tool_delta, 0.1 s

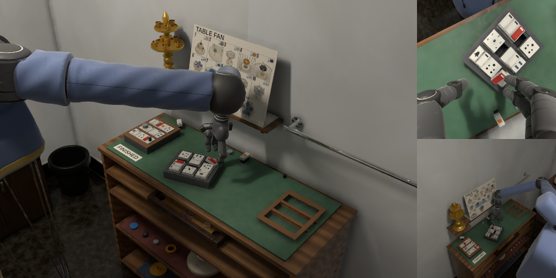R 18 1115 1526, -12 99 5, -28 -8 96, 75, tips 0 -50 177, 15 48 178, -15 47 178. Base. Camera 1238, -1 56 83, 100 1 0

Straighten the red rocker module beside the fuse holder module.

R518496504508489500515t500492500i500508500m500508500 B500500500
